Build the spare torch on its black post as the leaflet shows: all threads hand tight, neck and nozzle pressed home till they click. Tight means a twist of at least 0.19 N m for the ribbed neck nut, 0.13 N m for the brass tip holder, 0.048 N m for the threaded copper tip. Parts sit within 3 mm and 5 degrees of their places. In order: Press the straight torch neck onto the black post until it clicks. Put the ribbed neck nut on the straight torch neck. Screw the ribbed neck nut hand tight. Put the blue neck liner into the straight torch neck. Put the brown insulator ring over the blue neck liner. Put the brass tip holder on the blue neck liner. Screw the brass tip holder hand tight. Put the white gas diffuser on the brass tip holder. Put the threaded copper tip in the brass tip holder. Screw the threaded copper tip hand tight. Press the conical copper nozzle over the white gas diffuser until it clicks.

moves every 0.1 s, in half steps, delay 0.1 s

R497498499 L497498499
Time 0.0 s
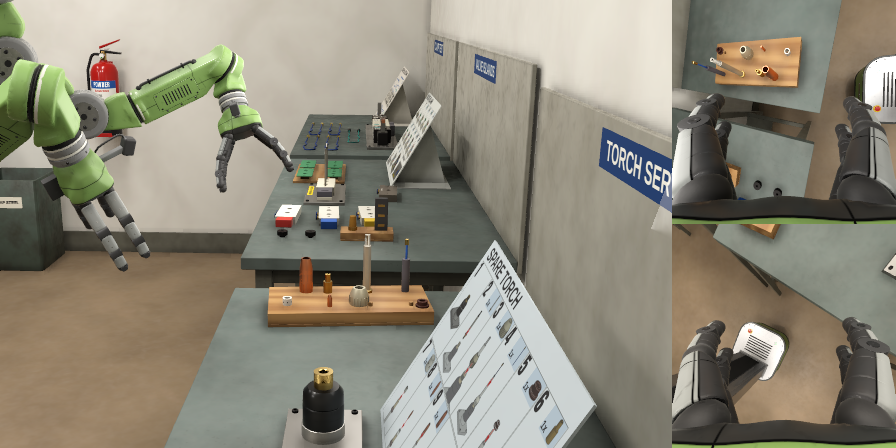C515 R417577539525589539556520419126t518426647i518574647m482574647r482426647e343549556 L458577656531585458405528488126t518574647i518426647m482426647r482574647e369547662

R504494498t500506500i500494500m500494500r500506500 L498492501
R512488497498500501500t500512500i500489500m500489500r500511500 L498480501501500502500
R531476494495500503500i500489500m500489500r500511500 L496460502502498504500
R548462490492502506500t500509499i500489499m500489499r500511499 L496438502502494508500
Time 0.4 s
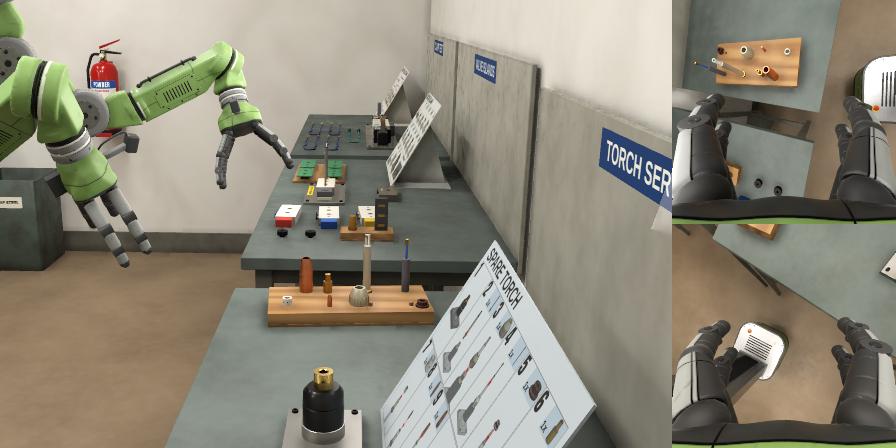C515 R419575538524589538555519419115t518435647i518566647m482566647r482434647e344548555 L458574656530586458405528488126t518574647i518426647m482426647r482574647e369546662

R566444486487502506500t500506500i500489500m500489500r500511500 L494414512499482516500
R578432483486502507500t500506500i500489500m500489500r500511500 L492398521495468522500
R584424482486502507500t500506500i500488500m500488500r500512500 L486394531489454528500
R584420482487504504500t500506500i500489500m500489500r500511500 L480402541485440529500
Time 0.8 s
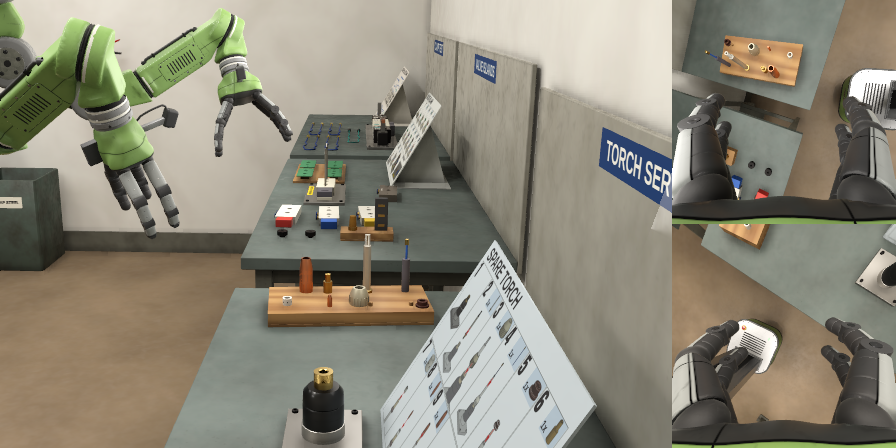C515 R433564535519593530554515417094t518443647i518553647m482553647r482447647e357541548 L457557659527588461405516472126t518574647i518426647m482426647r482574647e374537663

R583418483487504502500t500507500i500489500m500489500r500511500 L476416547484432527500
R580414482488504499500t500508500i500488500m500488500r500512500 L473430550486426522500
R572414483488504494500t500509500i500488500m500488500r500512500 L470442550490422516500
R561416484491504491500t500509500i500488500m500488500r500512500 L470450550494420512500
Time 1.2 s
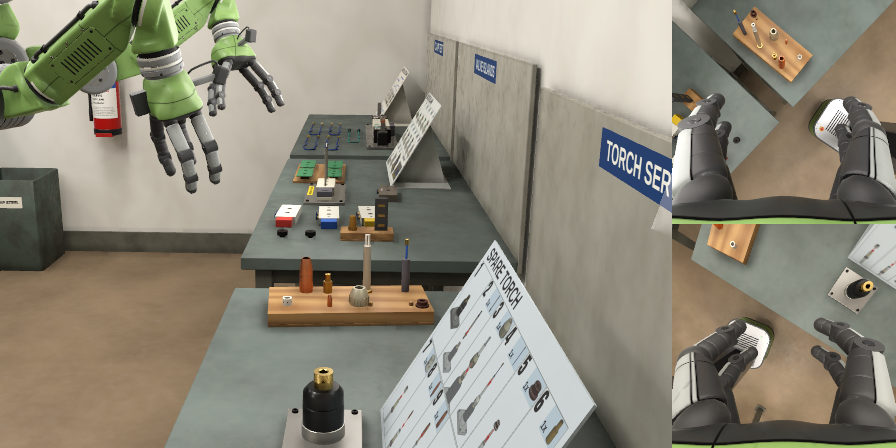C515 R451548531518596521551510415072t518452647i518540647m482540647r482460647e374526543 L453541669530589465429496429126t518574647i518426647m482426647r482574647e373524666

R545424487494504487500t500509500i500488500m500488500r500512500 L468458549498418505500
R529434491498504486500t500510500i500489500m500489500r500511500 L467464547503418501500
R513450494498504486500t500512500i500494500m500494500r500506500 L467470542505424497500
R501464497500502487500t500512500i500495500m500495500r500505500 L470476539509432496500
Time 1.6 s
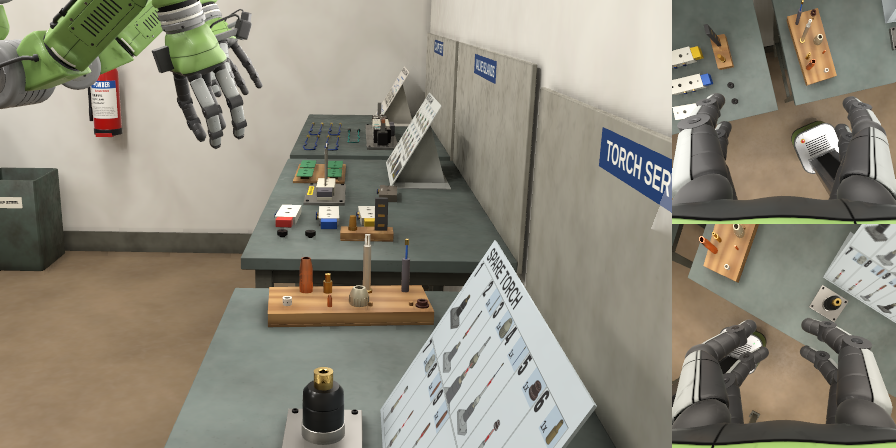C515 R460533529526595518550503413047t518464647i518526647m482526647r482474647e382516540 L447533680542590486480494402126t518574647i518426647m482426647r482574647e364521664

R496480500t500512500 L476482529509448496500
R496492500500500496500t500508498i500485496m500485496r500515496 L484490519507466497500
Rt500502500i500499500m500499500r500501500 L492496511506482499500
Rt500501500
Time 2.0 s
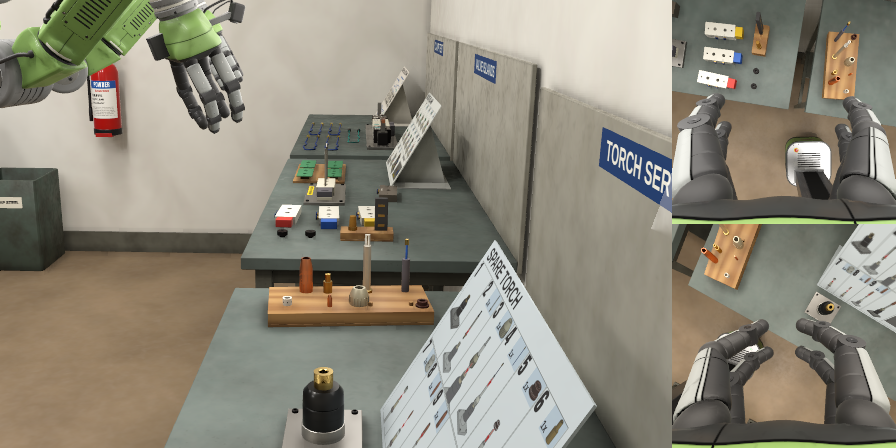C515 R460530529531594517549500413025t518477646i518518645m482518646r482482645e382516540 L443529685546589505513499401126t518574647i518426647m482426647r482574647e360523661

hold
hold
L496498500
Rr500499500
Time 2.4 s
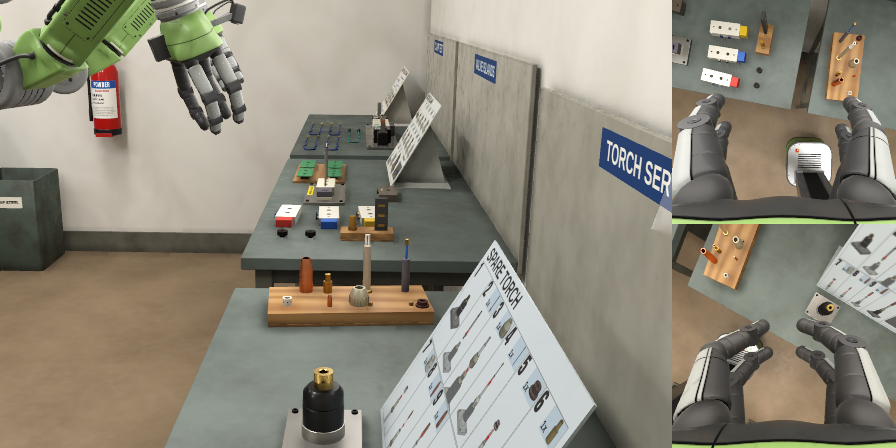C515 R460530529531594517549500413029t518477646i518522647m482522647r482478647e382517540 L443530686545589507514500401126t518574647i518426647m482426647r482574647e359523661

hold
R496498500 L494498501
hold
hold
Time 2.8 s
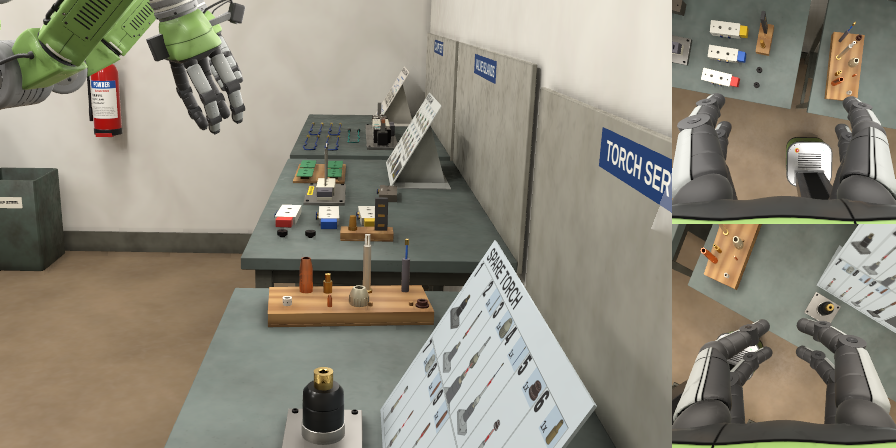C515 R460530529531594517549500413030t518477646i518522647m482522647r482477647e382517540 L443529686546589507514500401126t518574647i518426647m482426647r482574647e359523661

hold
B502498503
B510490511
R498498501 B522479523
B533468535
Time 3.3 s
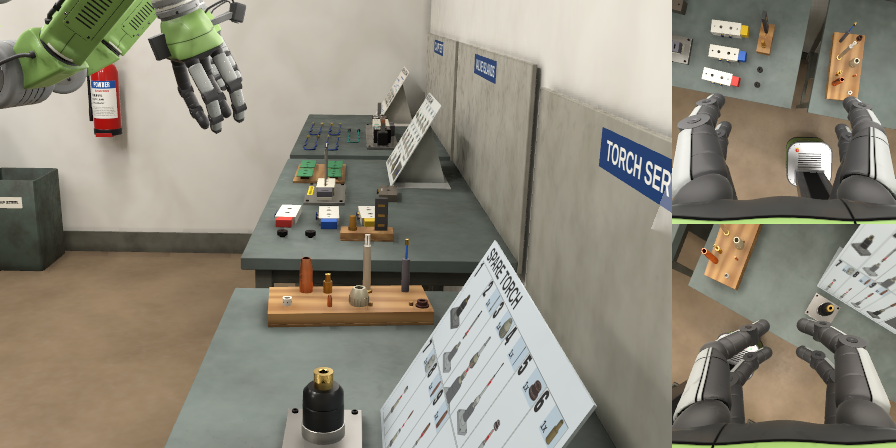C515 R461529530531594517550500413030t518477646i518522647m482522647r482477647e384517539 L442529687546589507515500401126t518574647i518426647m482426647r482574647e360523660

B540463541
B541462542
B536466537
B526475528
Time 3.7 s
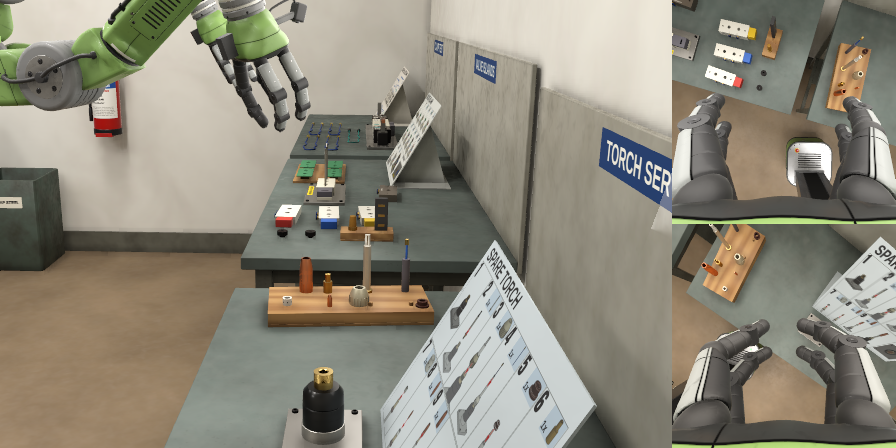C515 R485530533528594521559500419030t518477646i518522647m482522647r482477647e407517535 L450529687544589512525500403126t518574647i518426647m482426647r482574647e370523653

B514487516
hold
hold
hold
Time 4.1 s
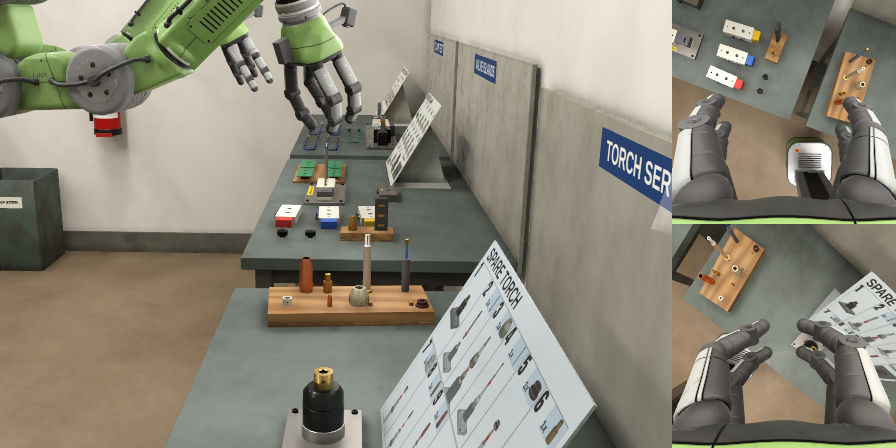C515 R498530537527594522563500423030t518477646i518522647m482522647r482477647e417516535 L455530688543589514531501405126t518574647i518426647m482426647r482574647e374523649

hold
hold
hold
hold
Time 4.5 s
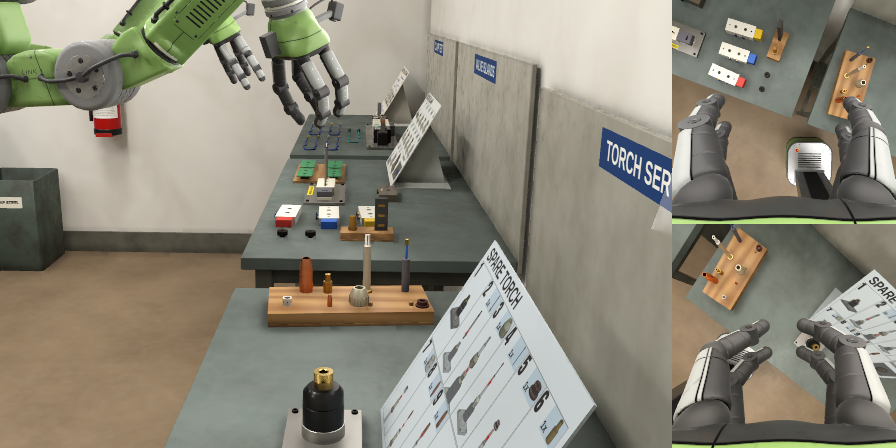C515 R495529537527594522563500423030t518477646i518522647m482522647r482477647e418516535 L452529689544589514531500405126t518574647i518426647m482426647r482574647e375523650

hold
hold
hold
R496500502 L496500502
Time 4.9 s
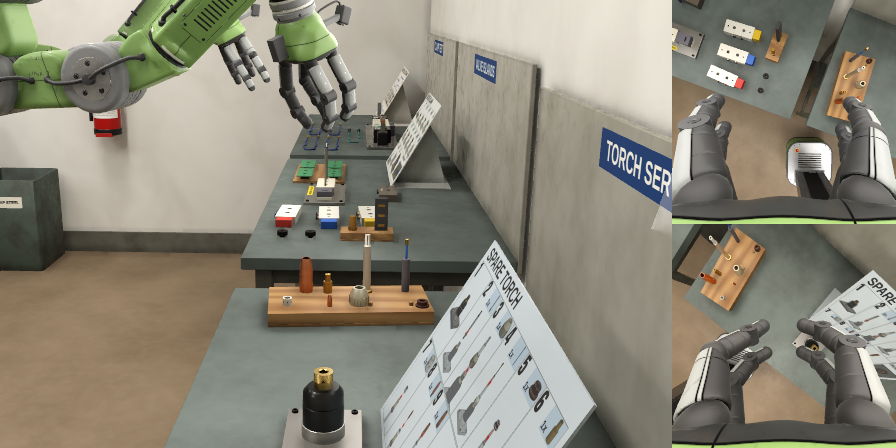C515 R497530537527594522563500423030t518477646i518522647m482522647r482477647e418516534 L453529688544589514531500405126t518574647i518426647m482426647r482574647e375523649

R502510499e504510500 L502510499e503510501
R504524498e503524501 L504524498e503524501
R502538499e500538500 L501538497e500538500
R498548501e500550500 L497548499e499548498
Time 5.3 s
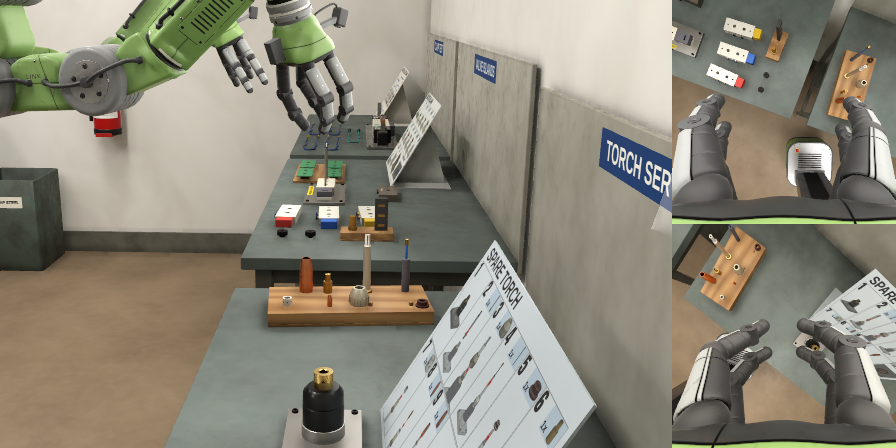C515 R496532537527594522563500423030t518477646i518522647m482522647r482477647e418519534 L453532689544589514531500405126t518574647i518426647m482426647r482574647e375526650

R494554501e500556500 L496554500e497552499
R494552501e500554500 L494552501e500552500
R496548500e502550499 L496548500e501550502
R497544499e503546501 L498544501e503546501
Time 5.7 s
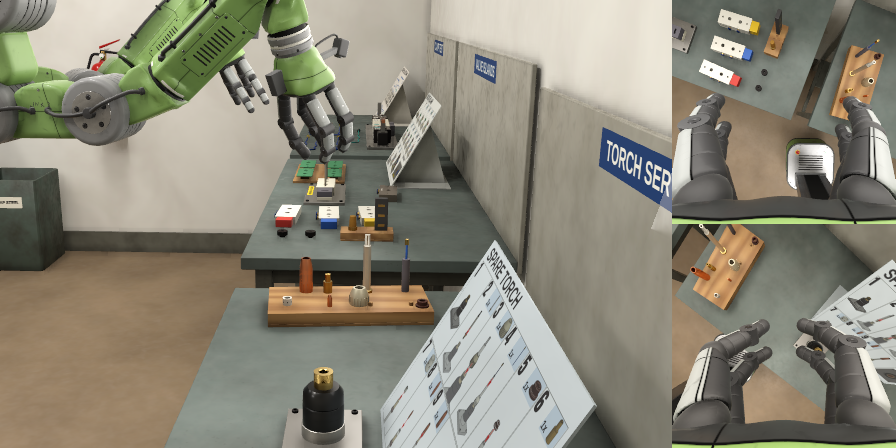C515 R496543537527594522563500423030t518477646i518522647m482522647r482477647e418529534 L453542688544589514531500405126t518574647i518426647m482426647r482574647e374536649

R499544498e502546499 L500546500e503546501
R499544498e502546499 L498544501e503546501
R498546501e502546499 L497546499e501546502
R496542502e503544501 L497542499e501544502
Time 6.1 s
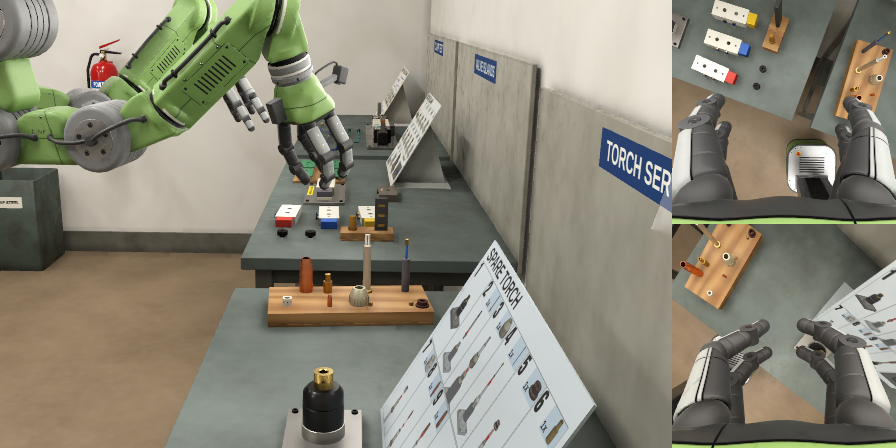C515 R496553537527594522563500423030t518477646i518522647m482522647r482477647e418539534 L453552689544589514531500405126t518574647i518426647m482426647r482574647e375546649

R496538500e503542501 L497540499e503542501
R497530499e504534498 L496530502e506536504
R498516501e504518498 L498514501e506522504
R498504501 Le503506501
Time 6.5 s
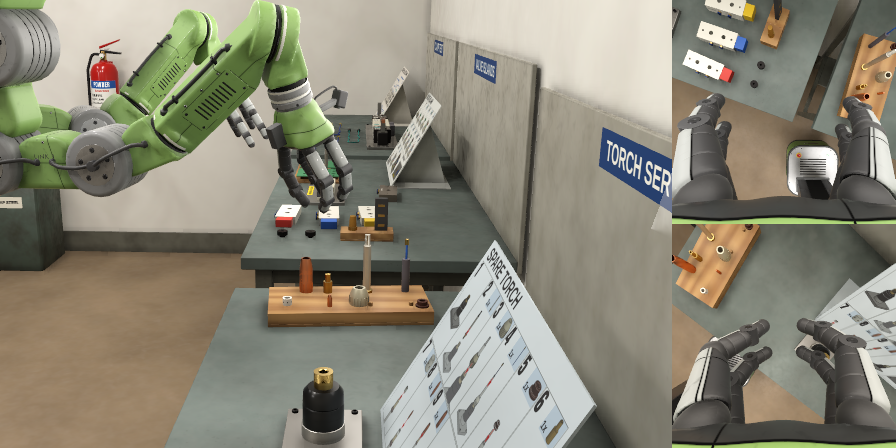C515 R496561537527594522563500423030t518477646i518522647m482522647r482477647e418547534 L453560689544589514531500405126t518574647i518426647m482426647r482574647e375554649

Re502500499 L497500499e502500499
hold
hold
R502498504498484501500
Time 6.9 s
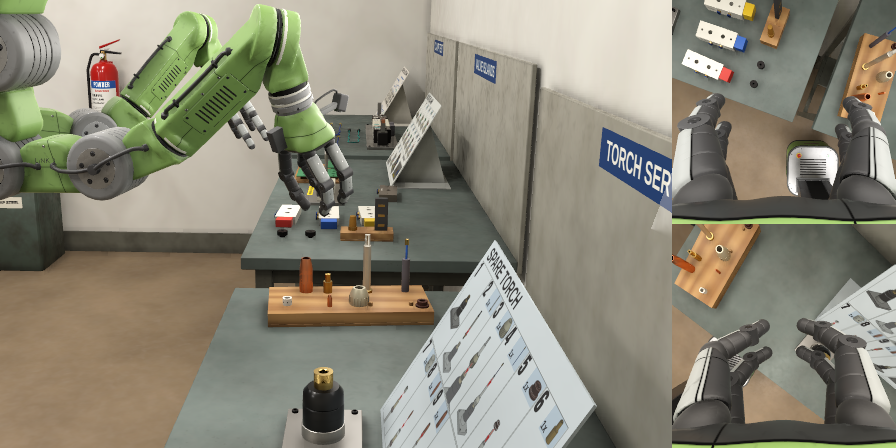C515 R496561537527594522563500423030t518477646i518522647m482522647r482477647e418548534 L453561688544589514531500405126t518574647i518426647m482426647r482574647e375555650

R508500507495466504500
R514502520490440507500
R517502532486420509500
R515502541484408508500
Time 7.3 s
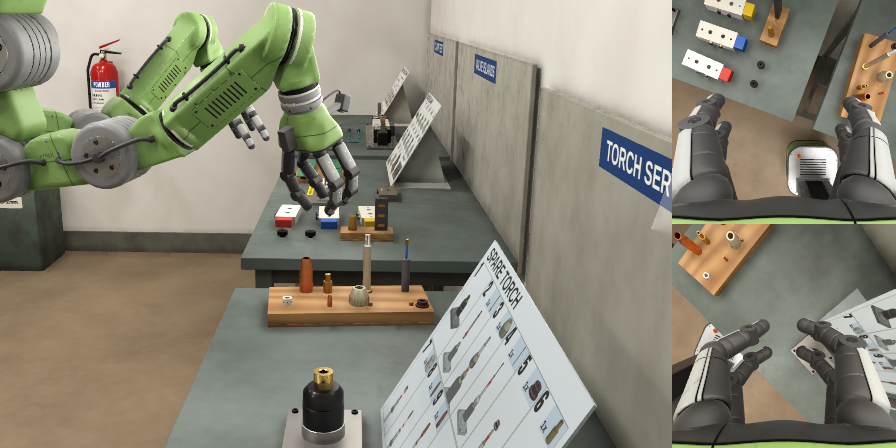C515 R498562539519595524579500439030t518477646i518522647m482522647r482477647e421542535 L453561688544589514531500405126t518574647i518426647m482426647r482574647e375555650

R510502548483402506500
R506504555483400501500
R503504556481402498500e530472535
R500506555482402495500e521494539
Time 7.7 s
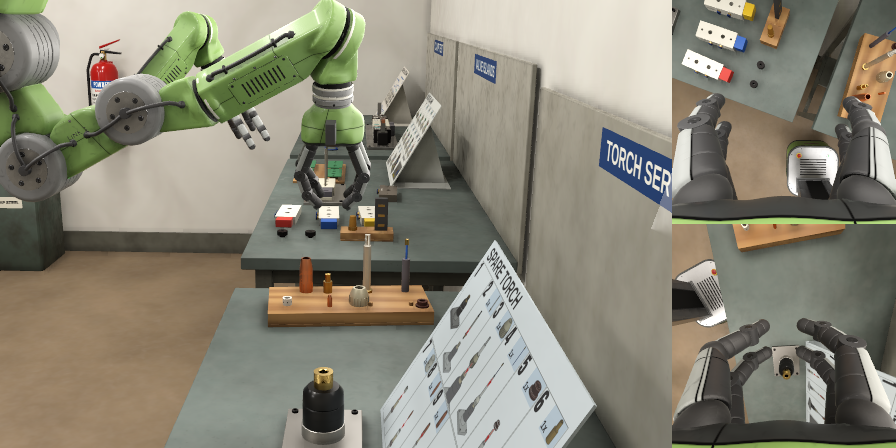C515 R501563548499598519600500502030t518477646i518522647m482522647r482477647e428527539 L453561688544589514531500405126t518574647i518426647m482426647r482574647e375555650

R499506554483402493500e513504540
R501506553486402489500e505508538
R501506553488402488500e501516535
R502506550493400490500e503518530 Le504500503
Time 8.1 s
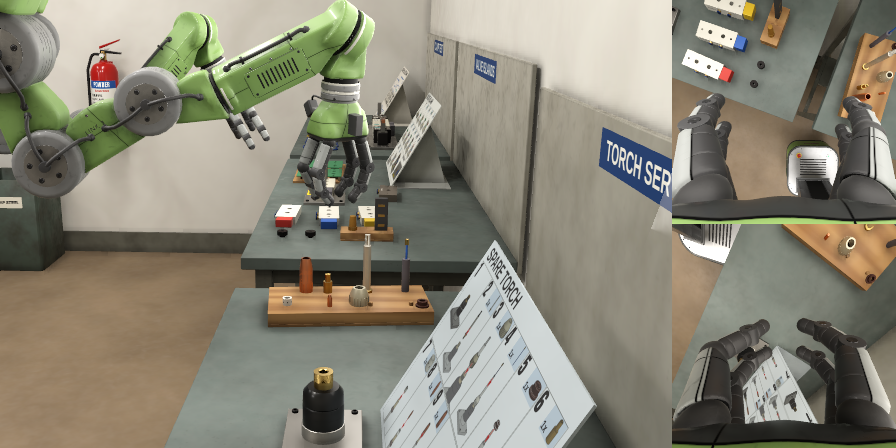C515 R501564559496600505575500566030t518477646i518522647m482522647r482477647e431527547 L453561689544589514531500405126t518574647i518426647m482426647r482574647e375555650

R504506549497400495500e506510526
R508506549501400497500e511502523
R510508548500400500500e516500524
R513508549500400500500
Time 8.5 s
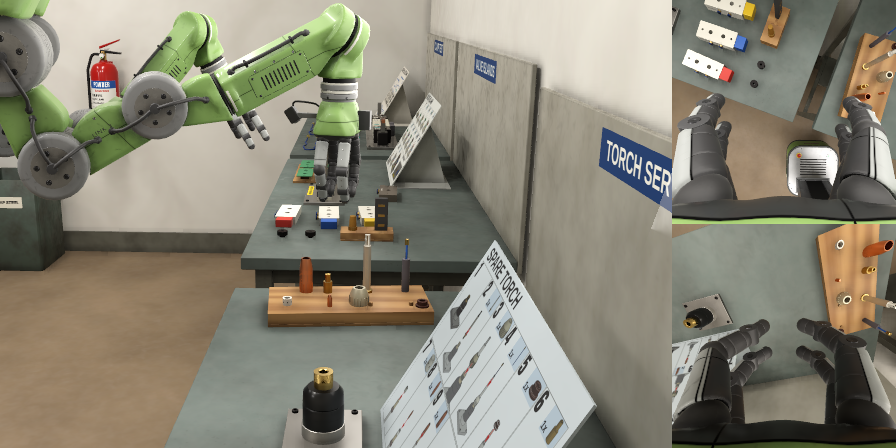C515 R502566569499600500515500599030t518477646i518522647m482522647r482477647e432529553 L453561689544589514531500405126t518574647i518426647m482426647r482574647e375555650

R513508551502400499500
R516508552502400499500
R518510551501400497500
R521510552501400497500
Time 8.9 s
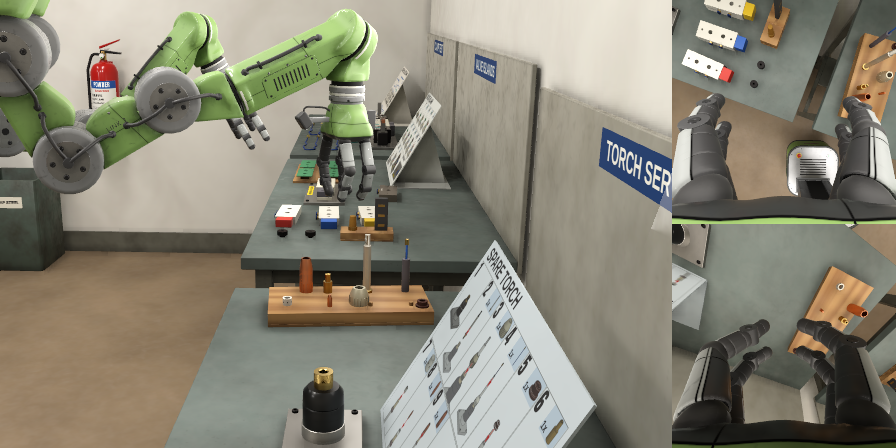C515 R506568580499600500446500584030t518477646i518522647m482522647r482477647e435527558 L453561689544589514531500405126t518574647i518426647m482426647r482574647e375555650

R520512557502400499500
R521512559502400499500
R522512560502400499500
R523512562495400498500
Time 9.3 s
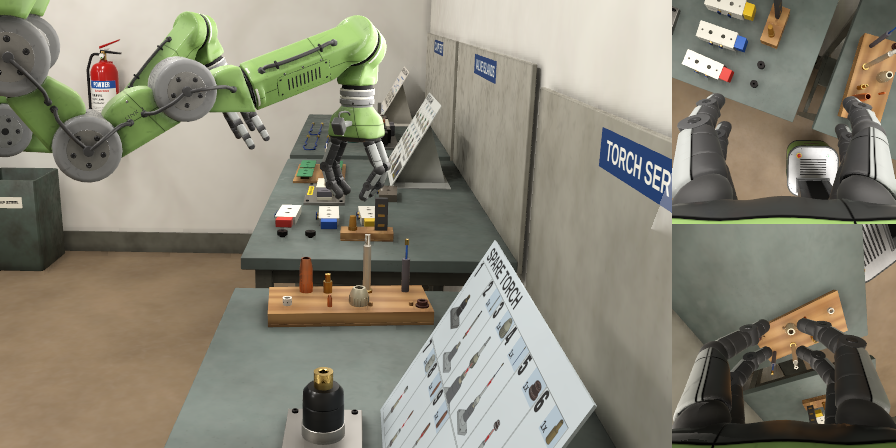C515 R510570591499600499404499529030t518477646i518522647m482522647r482477647e440523564 L453561689544589514531500405126t518574647i518426647m482426647r482574647e375555650

R521514563489402496500
R518514567482404491500
R517514567478404486500
R512516567478404482500
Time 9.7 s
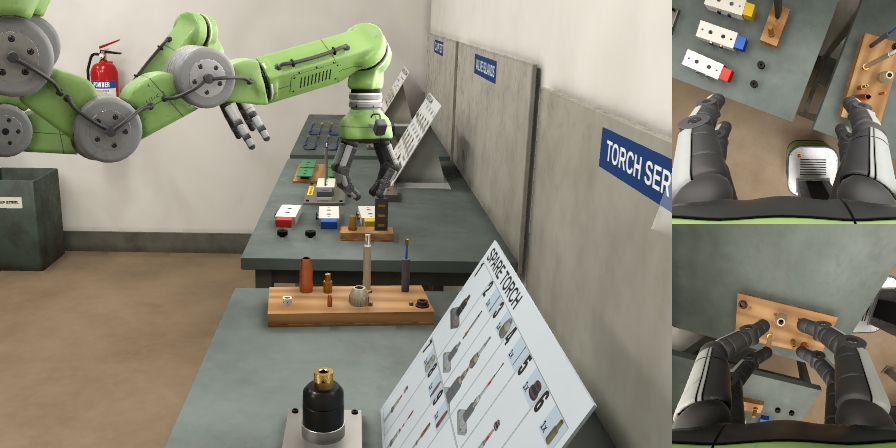C515 R515573604503600492408499460030t518477646i518522647m482522647r482477647e445519574 L453561689544589514531500405126t518574647i518426647m482426647r482574647e375555650

R511518566481404478500
R508522563486404476500
R504526560489404472500
R501532553494404469500
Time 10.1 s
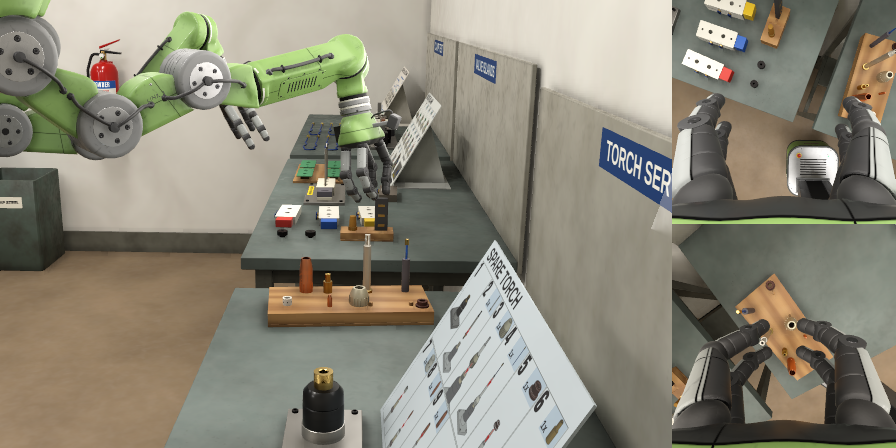C515 R519577618524596487454499411030t518477646i518522647m482522647r482477647e440522582 L453561689544589514531500405126t518574647i518426647m482426647r482574647e375555650

R498536547499406470500
R498540537502412472500
R497540526506422475500
R497534512507442483500
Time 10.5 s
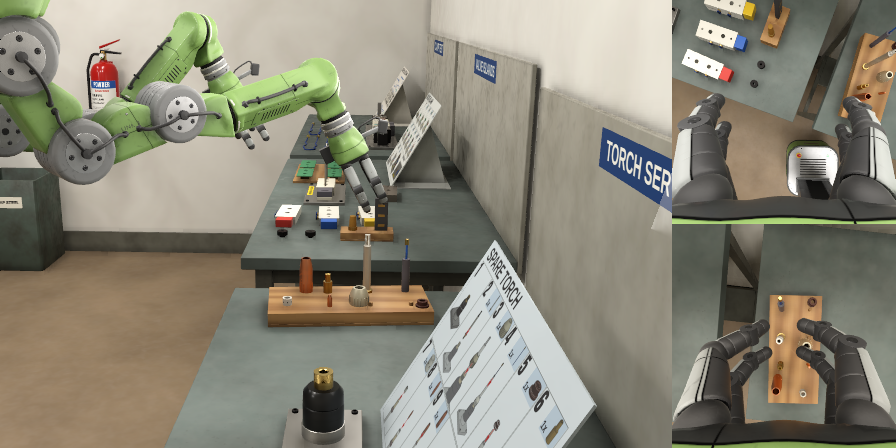C515 R519584630544589508518499402030t518477646i518522647m482522647r482477647e430536578 L453561689544589514531500405126t518574647i518426647m482426647r482574647e375555650

R499524503506464488500
R499512498504482494500
hold
hold
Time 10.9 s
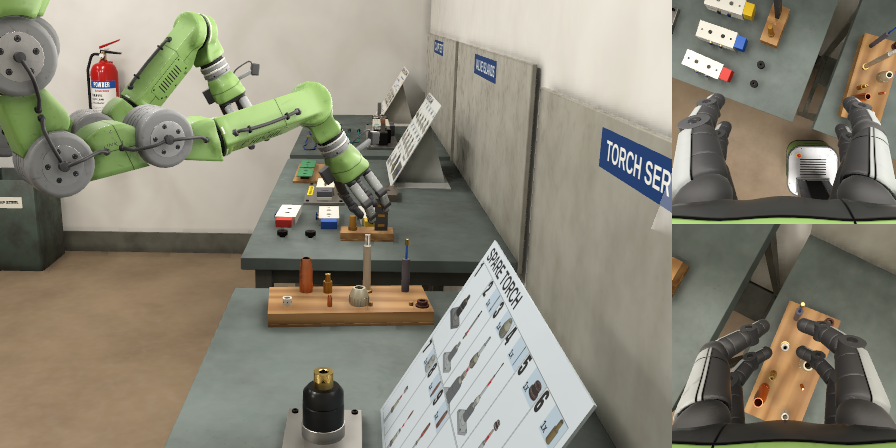C515 R519590632547585524546499411030t518477646i518522647m482522647r482477647e426544573 L453561689544589514531500405126t518574647i518426647m482426647r482574647e375555650

hold
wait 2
R500498496
R500500496
R500500496
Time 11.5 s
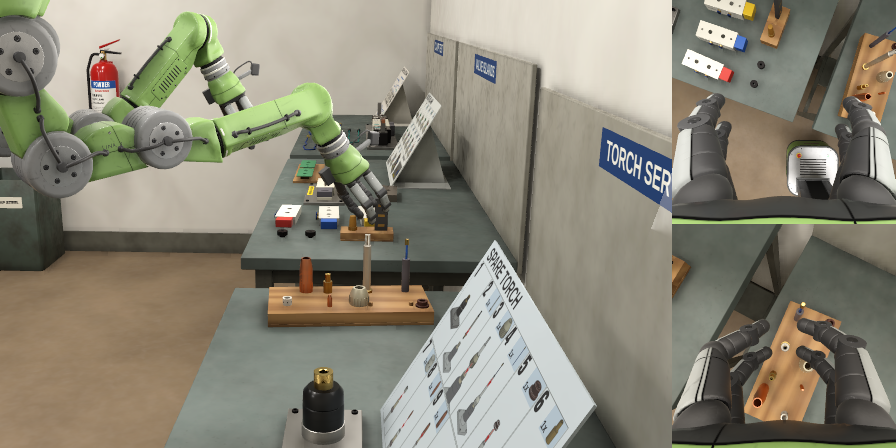C515 R519589632547584525547500412030t518477646i518522647m482522647r482477647e426544572 L453561689544589514531500405126t518574647i518426647m482426647r482574647e375555650

hold
hold
hold
R500504500
R500514500
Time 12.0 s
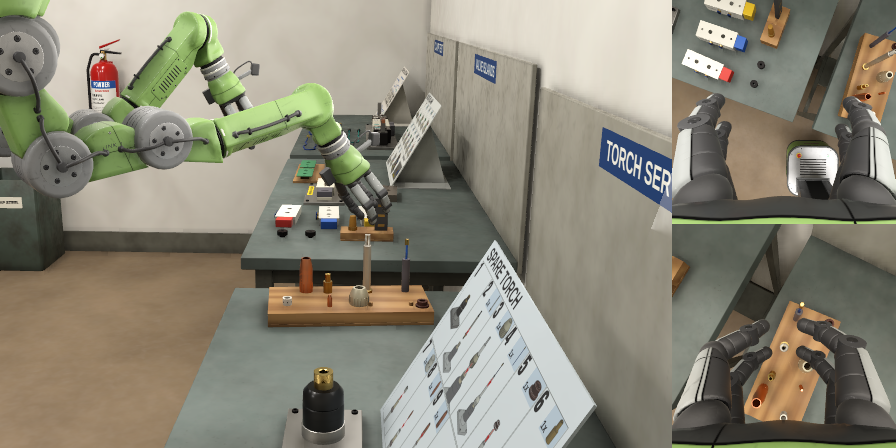C515 R519590632547584525547500412030t518477646i518522647m482522647r482477647e426544572 L453561689544589514531500405126t518574647i518426647m482426647r482574647e375555650

R500528500
R500538500
R500546500
R500546500
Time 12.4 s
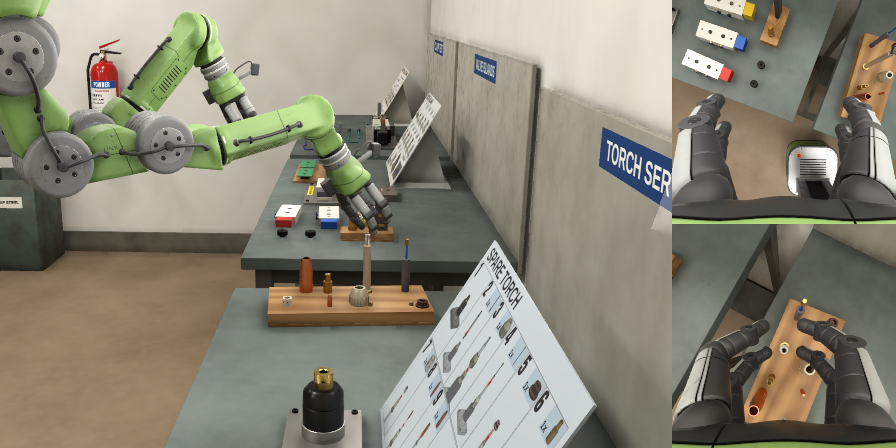C515 R520596632547585525547500412030t518477646i518522647m482522647r482477647e427546573 L453561689544589514531500405126t518574647i518426647m482426647r482574647e375555650

R499542498502500499500
R499536498
R498526496
R497516499
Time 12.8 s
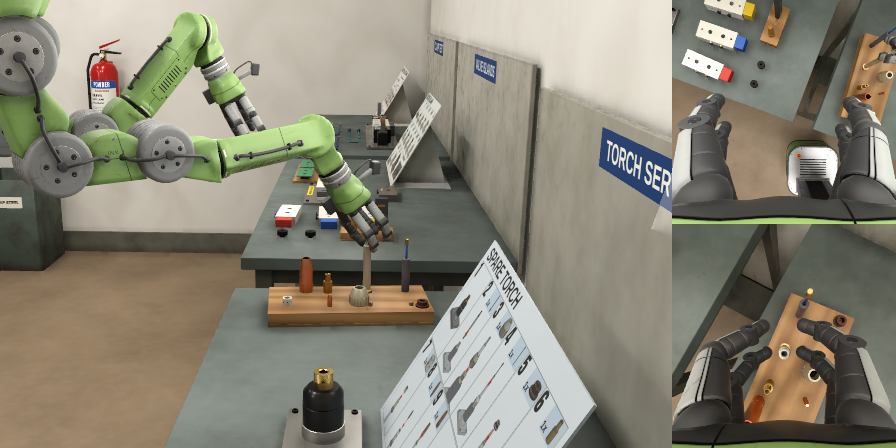C515 R520605632547584525547500412030t518477646i518522647m482522647r482477647e427550573 L453561689544589514531500405126t518574647i518426647m482426647r482574647e375555650

hold
hold
R498498496
hold
